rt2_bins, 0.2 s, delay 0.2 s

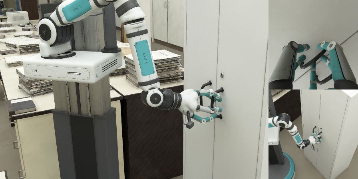R 21 646 1046, -53 81 -26, -84 -55 0, 47, tips 0 -31 147, 31 -10 146, 19 26 146, -19 25 147, -31 -10 146. Camera 1231 804 1529, -88 -35 -32, -36 93 -4

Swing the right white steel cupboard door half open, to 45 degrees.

0 127 128 128 128 128 128 203 128 130 128 125 128 128 127 126 128 129 126 128 130 129 128
